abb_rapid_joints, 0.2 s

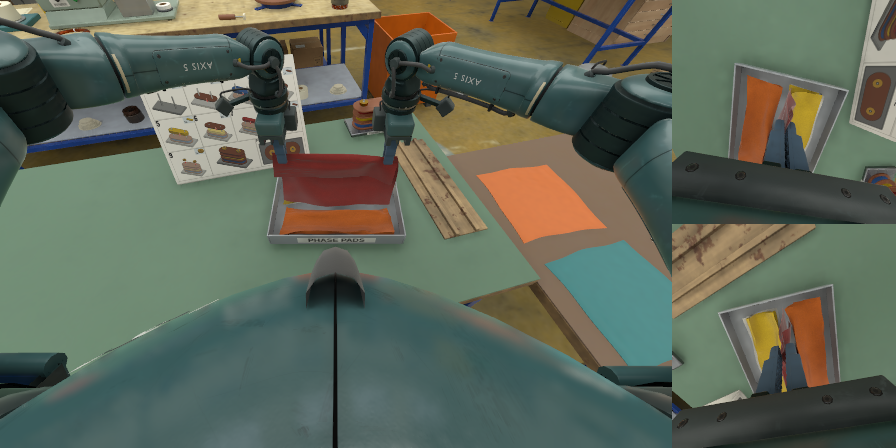R joints 86 22 -90 69 -93 87 -43, 562 -120 1029, 0 0 -100, -100 0 0, 7. L joints 94 21 -106 69 -81 78 -44, 562 122 1030, -1 0 -100, 100 0 -1, 2. Torso joints 504. Base. Head 0 55. Camera 102 0 1420, 57 0 -82, 0 -100 0
T_ROB_R: MoveAbsJ [85.6,21.8,-90.4,69.0,-93.0,86.9,-42.6], vmax, fine, tool0;
T_ROB_R: g_MoveTo 7.2;
T_ROB_L: MoveAbsJ [94.3,21.1,-105.6,69.1,-80.8,78.5,-43.8], vmax, fine, tool0;
T_ROB_L: g_MoveTo 2.0;
Set_torso [503.7];
Set_base [0.0,0.0,0.0];
Set_head [-0.1,55.1];

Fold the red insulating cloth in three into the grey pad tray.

T_ROB_R: MoveAbsJ [84.7,23.2,-90.7,72.1,-93.1,86.6,-40.8], vmax, fine, tool0;
T_ROB_R: g_MoveTo 6.0;
T_ROB_L: MoveAbsJ [93.8,22.5,-106.0,72.2,-81.1,77.9,-42.0], vmax, fine, tool0;
T_ROB_L: g_MoveTo 3.0;
Set_base [-0.1,0.2,0.0];
Set_head [0.0,55.1];
